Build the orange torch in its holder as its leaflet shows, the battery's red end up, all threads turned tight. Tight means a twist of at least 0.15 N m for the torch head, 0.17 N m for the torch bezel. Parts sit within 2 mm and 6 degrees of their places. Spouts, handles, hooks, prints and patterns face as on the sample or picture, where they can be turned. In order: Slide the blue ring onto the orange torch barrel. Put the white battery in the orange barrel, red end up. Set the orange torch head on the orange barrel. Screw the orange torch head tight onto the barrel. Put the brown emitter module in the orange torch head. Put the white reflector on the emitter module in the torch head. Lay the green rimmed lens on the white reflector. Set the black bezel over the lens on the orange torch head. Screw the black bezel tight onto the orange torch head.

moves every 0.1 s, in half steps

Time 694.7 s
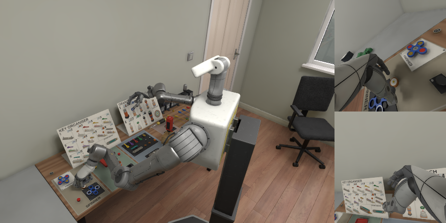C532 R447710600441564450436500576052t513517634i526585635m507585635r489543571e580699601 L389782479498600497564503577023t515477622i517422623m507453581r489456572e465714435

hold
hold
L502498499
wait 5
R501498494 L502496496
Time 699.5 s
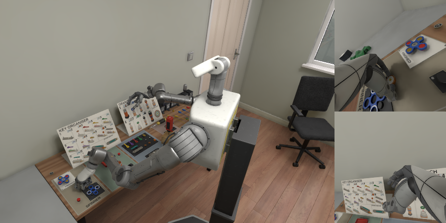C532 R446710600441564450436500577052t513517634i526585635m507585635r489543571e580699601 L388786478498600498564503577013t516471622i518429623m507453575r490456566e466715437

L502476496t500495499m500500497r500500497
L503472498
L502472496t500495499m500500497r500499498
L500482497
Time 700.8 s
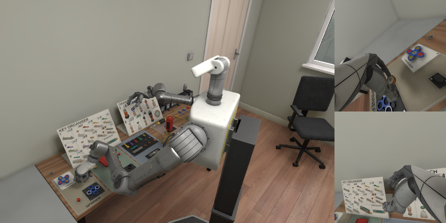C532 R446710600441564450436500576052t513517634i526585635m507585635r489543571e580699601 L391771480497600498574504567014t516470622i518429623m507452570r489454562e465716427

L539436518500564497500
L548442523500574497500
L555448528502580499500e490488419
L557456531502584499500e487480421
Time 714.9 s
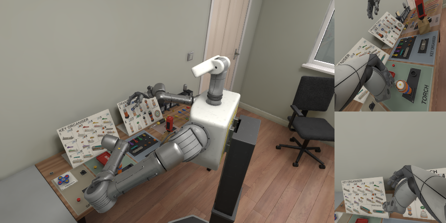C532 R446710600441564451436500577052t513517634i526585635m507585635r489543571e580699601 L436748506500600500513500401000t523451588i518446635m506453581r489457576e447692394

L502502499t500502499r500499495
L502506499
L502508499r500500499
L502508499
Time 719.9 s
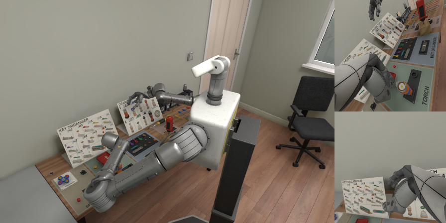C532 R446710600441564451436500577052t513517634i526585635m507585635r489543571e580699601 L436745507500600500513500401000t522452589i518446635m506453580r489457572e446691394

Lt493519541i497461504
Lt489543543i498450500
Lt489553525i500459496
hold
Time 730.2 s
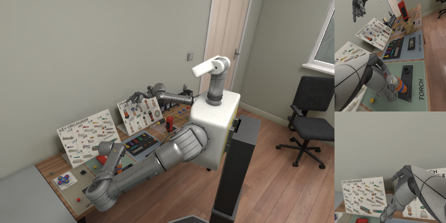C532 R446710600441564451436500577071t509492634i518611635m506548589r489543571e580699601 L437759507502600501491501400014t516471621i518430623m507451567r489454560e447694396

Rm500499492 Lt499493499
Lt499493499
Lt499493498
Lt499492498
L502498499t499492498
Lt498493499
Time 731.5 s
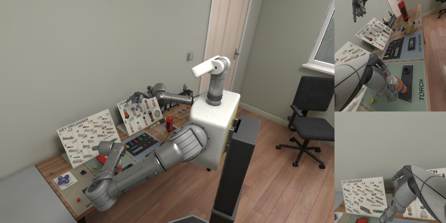C532 R446710600441564451436500577073t509490633i516612634m506547581r489543571e580699601 L437759507502600500491501400014t516471622i518430623m507451567r489454560e447693397

R512492506498494501500t501508501i500491501 L502502496t499498500i500501500
R524490514498490501500t502510501i500489501 Lt500501500i500499500
R541498526498490504500t502510500i500490500 L503502498
R557510537495490507500t502510499i500490497 L503498498t500501500
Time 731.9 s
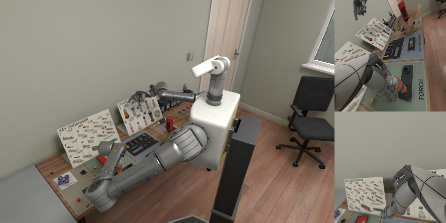C532 R451709603443563447432500573055t511502634i516599636m506547581r489543571e585694604 L437759507502600500491501400016t516472622i518429624m507451567r489454560e447694396

R574520546493492508500t502509496i500490494 L503484498t500501500i500499500
R588528553492494509500t502509493i500490491 L501468494500498500500t499504500i499497500
R600534556492498509500t502509490i500490491 L496454482499492496500t499507500i499492500m500501504r500501504
R607538556492504509500t502510492i500490494 L490452467500482490500t499505500m500501506r500503507
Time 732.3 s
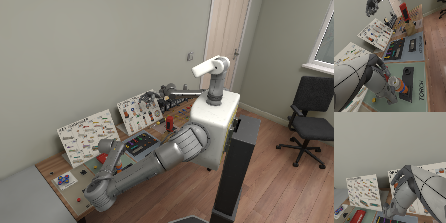C532 R469715614442556441429500570034t513515627i517584626m506547581r489543571e604682607 L437754505503600500494500400022t515476622i517425624m507452568r489454561e446691394

R612544552492510509500t502510495i500496497 L483460450501468482500t500501500m500500506r500503507
R613546546494514505500i500497499e572446492 L481474436501454476500i500499500m500500507r500501506
R611546545497514502500t499498503i500498499m500500499e569486474 L477484429506444472500m500500506r500500504
R609548545500512500500t499502503i502490498m500500497r500501498e565536454 L477492429509440470500m500501505r500500503
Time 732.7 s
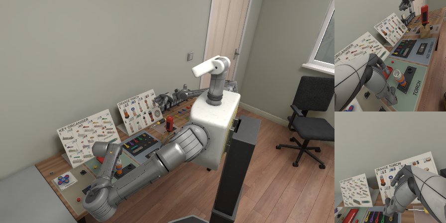C532 R492725626434551444435499576024t515523623i517578623m506547580r489543571e621672604 L433747494518598505525501403025t515477622i517421624m507452577r489457569e450690381

R607550546503506498500t499496499i500498501m501500500r500500501e558566442 L480498432512438470500
R604554548507498492500t500501497m500500501r500500501 L482502435513438472500
R598554553512486486500 L483504437517440474500
R590554557518476481500t501504499 L483506437521440478500
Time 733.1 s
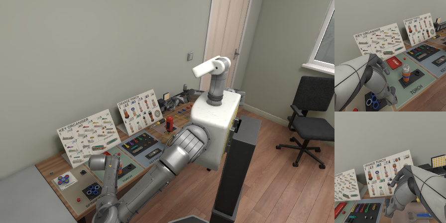C532 R515736637437557447435499576023t515522622i517576624m507547580r489543572e630685593 L429747481532591527565500424024t515477622i517421624m507453580r489457571e463696365

R578554558521470478500t500507499i501494498m500500499r500500499 L485508438522440480500
R573556557526466477500t501513497i502487495m500500496r500500497 L488510439525442483500
R568554558530464477500t500500501i500502500m500500501r500499500 L490510439526444487500
R566556558534464476500t499496501m500500502r500500501 L490510439525446490500
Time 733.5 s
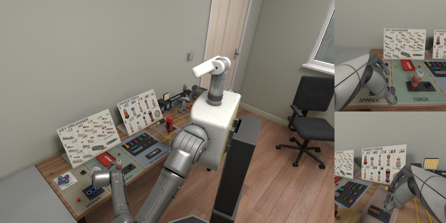C532 R530748648456572447421497561010t517531620i519568621m507547578r489543570e623689596 L426747471527581552588500453024t515477622i517421624m507453580r489457571e485707356

R564558559537468476500e451494528 L492510441524450491500
R562560560540472476500 L491512443522456496500
R560562560543478477500 L492512448519464498500
R557562557542482479500 L493510455514472499500
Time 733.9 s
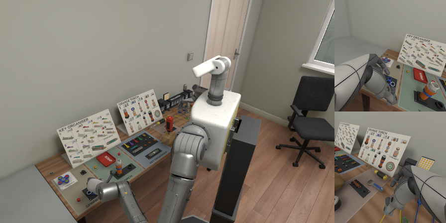C532 R546763664481592465409496541020t515525622i517577623m507547580r489543571e615689600 L423749458508569572599500489024t515477622i517421624m507453580r489457571e507718356

R552562551542486482500 L494506464510480500500
R543558542539490485500 L496504472506486501500
R532552531533494487500 L498502484
R522542521527496489500
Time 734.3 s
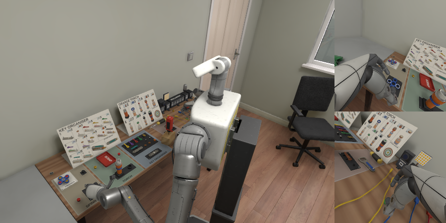C532 R556776675493599490406496533021t515525622i517577623m507547580r489543571e611693599 L422750453500565576600500499024t515477622i517421624m507453580r489457571e515721357

R511534511521498491500
R504524505513500495500
R500512500508500497500
L502498499503500500500
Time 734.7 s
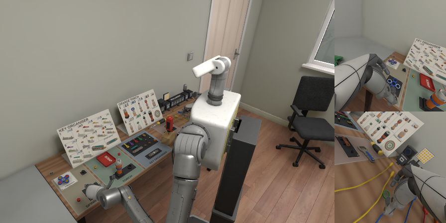C532 R558781678497600500405497532021t515525622i517577623m507547580r489543571e610695598 L421750453500565576600500499024t515477622i517421624m507453580r489457571e515721357

hold
L500500497500500500500
hold
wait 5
R502498499
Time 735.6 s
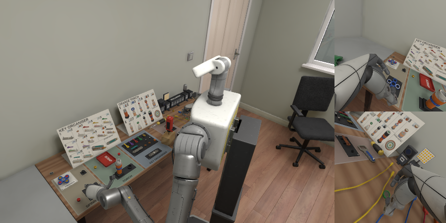C532 R558782678498600501405497532021t515525622i517577623m507547580r489543571e610695597 L421750453500565576600500499024t515477622i517421624m507453580r489457571e515721357

hold
hold
hold
R500498497
R499502498501500502500
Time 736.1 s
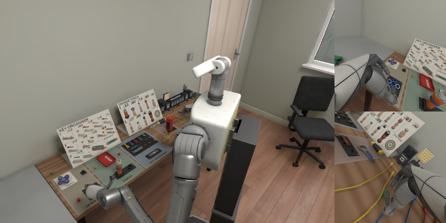C532 R558782678497600501405497532021t515525622i517577623m507547580r489543571e610696597 L421750453500565576600500499024t515477622i517421624m507453580r489457571e515721357

R499506498
R500508500
R502508499
R502506499
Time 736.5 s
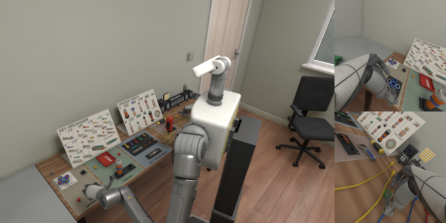C532 R558784678497600501405497532021t515525622i517577623m507547580r489543571e608697597 L421750453500565576600500499024t515477622i517421624m507453580r489457571e515721357

R502506499
R499506498
R500508497
R500508497
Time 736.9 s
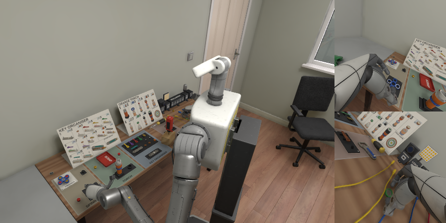C532 R558786678497600501405497532021t515525622i517577623m507547580r489543571e606698598 L421750453500565576600500499024t515477622i517421624m507453580r489457571e515721357

R500508497
R500508497
R500506497
Rt500500501
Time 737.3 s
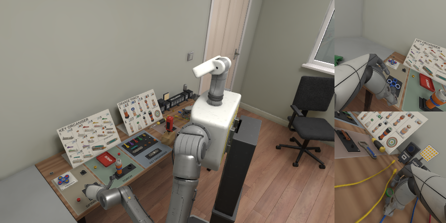C532 R558787678497600501405497532021t515524621i517576623m507547580r489543571e604698598 L421750452500565576600500499024t515477622i517421624m507453580r489457571e515721357

hold
R502500499
Rt500501502
R502500499
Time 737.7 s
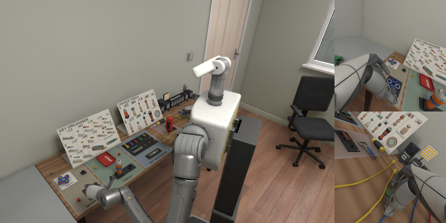C532 R558787678497600501405497532021t515525622i517577623m507547580r489543571e604698598 L421750453500565576600500499024t515477622i517421624m507453580r489457571e515721358

hold
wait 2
R502504496t500500501
R503506495t500502500i500499500
Rt501505500i500495500
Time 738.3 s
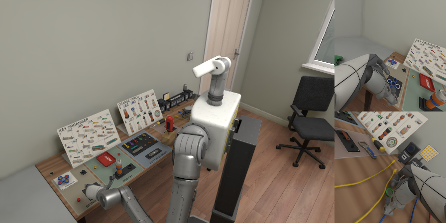C532 R558787678497600501405497532019t516526622i517576623m507547580r489543571e604698598 L421750453500565576600500499024t515477622i517421624m507453580r489457571e515721358

Rt501505500
Ri501495500
R500504497t501504501i501496501
Rt501504501i501496501
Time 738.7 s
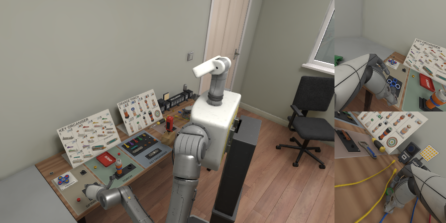C532 R558787678497600501405497532012t516530622i518571623m507547580r489543571e604698598 L421750453500565576600500499024t515477622i517421624m507453580r489457571e515721358

Ri500496500
Rt500501500i500499500
Rt500503499i500496498m500500499r500500499
Rt500504499i500495498m500500496r500500497
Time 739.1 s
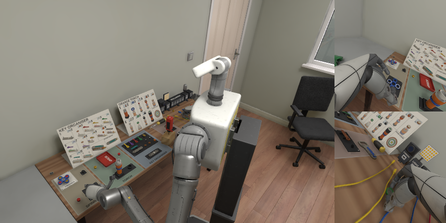C532 R558787678497600501405496532010t517532622i518570623m507547580r489543571e604698598 L421750453500565576600500499024t515477622i517421624m507453580r489457571e515721357

Rt500504499r500500497
R502498496m500500496r500500497
R502490496m500500497r500500497
R503482498t500504499m500500497r500500497
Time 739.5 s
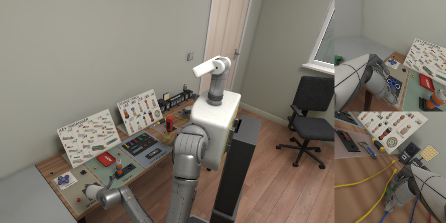C532 R558787678497600501405497532009t517532622i518569623m507547575r489544567e605698597 L421750453500565576600500499024t515477622i517421624m507453580r489457571e515721357

R502474499t500504499i501496499m500500497r500500497
R502470496
R502470496t500504499m500501497r500501498
R500480497
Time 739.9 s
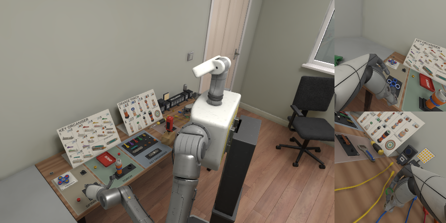C532 R558782678497600501405497532009t517532622i518569623m507547572r489544564e610696597 L421750453500565576600500499024t515477622i517421624m507453580r489457571e515721357

hold
Rt500504499r500501499
hold
R500496497498500501500
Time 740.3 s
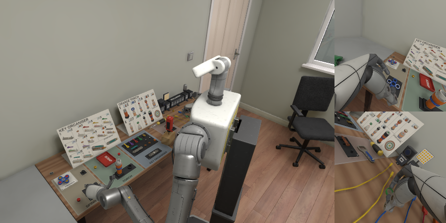C532 R558781678497600501405497532010t517532622i518569623m507548570r489545563e611696597 L421750453500565576600500499024t515477622i517421624m507453580r489457571e515721357

R495488491497498502500
R486480483494494502500
R473476468490490503500
R460474455487488503500
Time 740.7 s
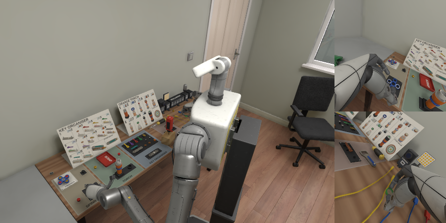C532 R555778675495600496404496528010t517532622i518569623m507548570r489545562e611695598 L421750453500565576600500499024t515477622i517421624m507453580r489457571e515721357

R446472441485484504500
R435470429482480504500
R424470420478478504500
R418470415478476504500e480496510
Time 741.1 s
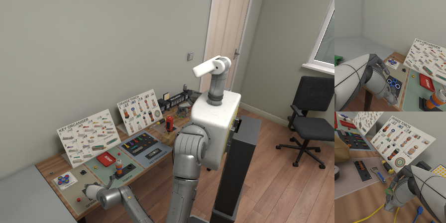C532 R541772660494598483401497515010t517532622i518569623m507548570r489545562e612694598 L421750453500565576600500499024t515477622i517421624m507453580r489457571e515721357

R415470411478474504500
R414470410478474502500
R414472410477472500500
R413470411477472500500
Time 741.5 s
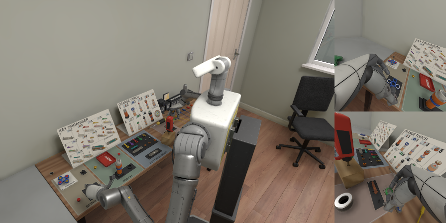C532 R523767641498595468400497496010t517532622i518569623m507548570r489545562e605695600 L421750453500565576600500499024t515477622i517421624m507453580r489457571e515721358

R414470410479470499500
R416470409480468498500
R416470409480466498500
R414470407482464496500
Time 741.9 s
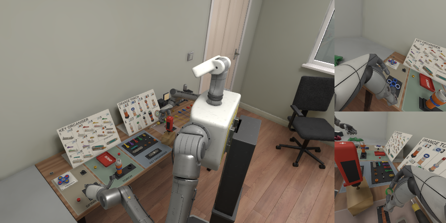C532 R506761622509589455403497474010t517532622i518569623m507548570r489545562e591697602 L421750453500565576600500499024t515477622i517421624m507453580r489457571e515721358

R416472406483464495500
R418472405488464494500
R419472403492464496500
R422474401494462499500e403502490
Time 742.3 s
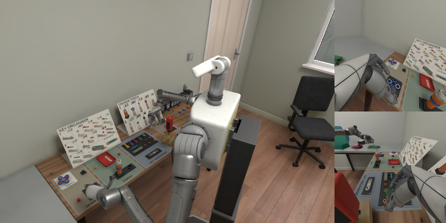C532 R488755601525584452414497449010t517532622i518569623m507548570r489545562e572699601 L421750453500565576600500499024t515477622i517421624m507453580r489457571e515721357

R424476397497462500500
R426476396501462502500
R429478393504464505500
R431480392505466506500
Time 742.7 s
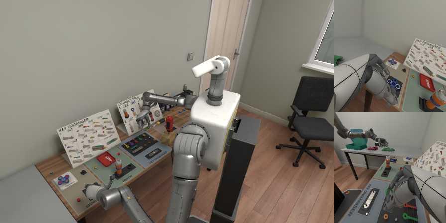C532 R473751580537584461431496427010t517532622i518569623m507548570r489545562e552700596 L421750453500565576600500499024t515477622i517421624m507453580r489457571e515721357

R435482388507468509500
R437484387508468514500
R441486386508470517500
R446490385509474518500
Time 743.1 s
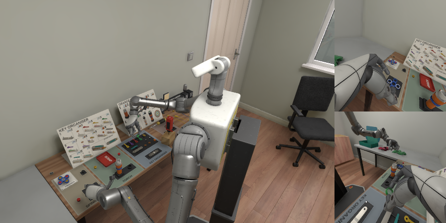C532 R459748556537589475451496413010t517532622i518569623m507548570r489545562e536701588 L421750452500565576600500499024t515477622i517421624m507453580r489457571e515721357

R450492384509478521500
R453494385509480524500
R454496383508480527500
R457500384508482527500
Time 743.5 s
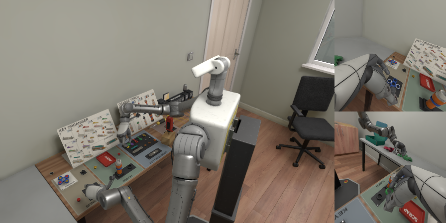C532 R447748532525596487467496406010t517532622i518569623m507548570r489545562e526704577 L421750452500565576600500499024t515477622i517421624m507453580r489457571e515721357

R462504393508486527500
R468504403505488526500
R477508422504490525500
R483510440504494522500
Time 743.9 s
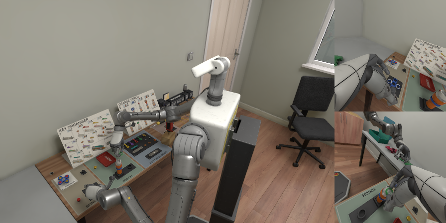C532 R439749511509599494477496403010t517532622i518569623m507548570r489545562e520706567 L421750452500565576600500499024t515477622i517421624m507453580r489457571e515721357

R490512462504498518500
R497512480501500514500
R502508493502500509500
hold
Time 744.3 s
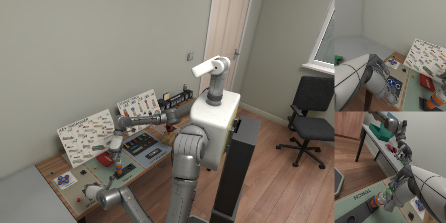C532 R437752506499600496478496402010t517532622i518569623m507548570r489545562e521709564 L421750452500565576600500499024t515477622i517421624m507453580r489457571e515721357

hold
R503498500498500501500
hold
hold
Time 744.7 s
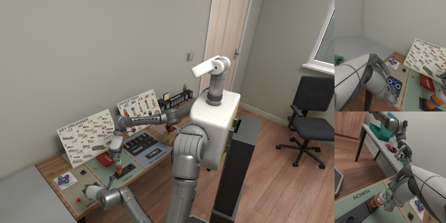C532 R437752505498600496478495402010t517532622i518569623m507548570r489545562e521709564 L421750452500565576600500499024t515477622i517421624m507453580r489457571e515721357

hold
hold
R502500503
R505500506
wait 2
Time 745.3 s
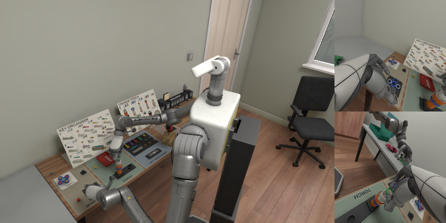C532 R437752506498600496478495402010t517532622i518569623m507548570r489545562e521709565 L421750452500565576600500499024t515477622i517421624m507453580r489457571e515721357

hold
R503500500
R503502500
R502506503
